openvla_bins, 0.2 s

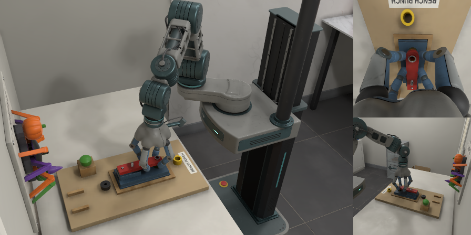R -82 139 1247, -9 78 62, -36 55 -75, 43, tips 0 -31 156, 32 0 157, 0 32 157, -31 0 157. Base. Camera 939, 3 -80 -60

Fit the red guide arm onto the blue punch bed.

128 127 127 128 128 128 56 128 113 134 152 128 140 127 151 140 103 128 140 128 128 128
